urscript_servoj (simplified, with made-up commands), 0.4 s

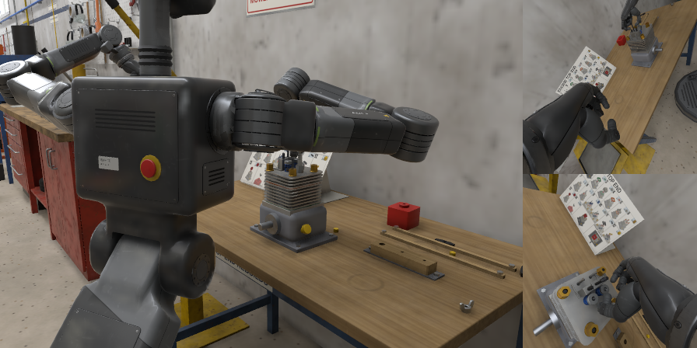R joints 83 48 -65 132 -122 98 -107, 418 -150 984, 0 0 -100, 100 4 0, 13, tips 18 27 107, 17 67 108, 6 43 74, -10 40 66, -21 39 60. L joints 139 76 -109 96 125 -83 -36, 412 362 1114, 0 0 -100, -50 87 1, 12, tips 17 -28 106, 17 -67 108, 6 -43 74, -10 -40 66, -21 -39 59. Torso joints 251. Base. Camera -688 -572 1233, 87 42 -24, 43 -90 -1
right: servoj([1.4409, 0.8387, -1.1346, 2.3113, -2.1233, 1.7162, -1.8710])
right: rq_move(219)
right: set_thumb([0.018, 0.027, 0.107])
right: set_index([0.017, 0.067, 0.108])
right: set_middle([0.006, 0.043, 0.074])
right: set_ring([-0.010, 0.040, 0.066])
right: set_little([-0.021, 0.039, 0.060])
left: servoj([2.4175, 1.3318, -1.9050, 1.6734, 2.1889, -1.4539, -0.6350])
left: rq_move(223)
left: set_thumb([0.017, -0.028, 0.106])
left: set_index([0.017, -0.067, 0.108])
left: set_middle([0.006, -0.043, 0.074])
left: set_ring([-0.010, -0.040, 0.066])
left: set_little([-0.021, -0.039, 0.059])
set_torso([0.251])
set_base([0.000, 0.000, 0.0000])

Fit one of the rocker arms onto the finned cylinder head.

right: servoj([1.5621, 0.8060, -1.1063, 2.2691, -2.0079, 1.7856, -1.8730])
right: set_middle([0.006, 0.044, 0.074])
right: set_little([-0.022, 0.040, 0.059])
left: servoj([2.4163, 1.3316, -1.9058, 1.6740, 2.1885, -1.4524, -0.6352])
left: rq_move(222)
left: set_index([0.017, -0.066, 0.108])
left: set_middle([0.006, -0.043, 0.073])
left: set_ring([-0.010, -0.041, 0.065])
left: set_little([-0.021, -0.040, 0.059])
set_base([0.000, 0.000, -0.0003])
